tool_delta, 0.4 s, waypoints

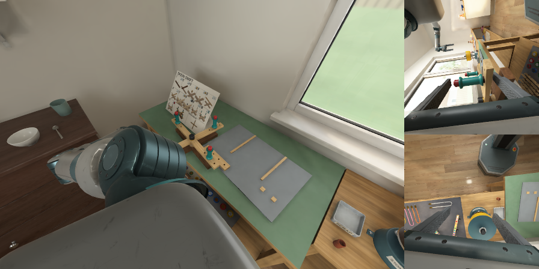R 629 305 -90, 0 100 0, -47 0 88, 128. L -194 586 483, 93 0 -38, 0 100 0, 125. Base. Head 62 45. Camera 696, 0 71 70, 100 0 0

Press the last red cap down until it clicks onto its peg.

R500500500 L500493457500500500500 B500500500
